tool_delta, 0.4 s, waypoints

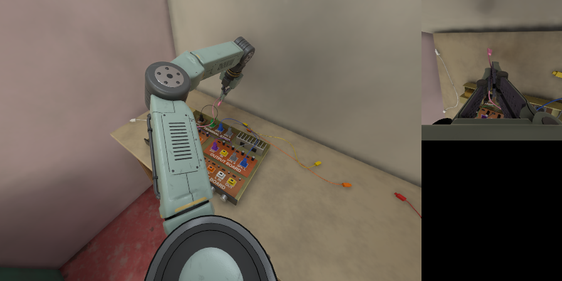R 65 423 692, -20 92 34, 77 36 -52, 0. Base. Camera 548, 0 75 67, 100 0 0

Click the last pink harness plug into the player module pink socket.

R475543517522507493500 B500500500
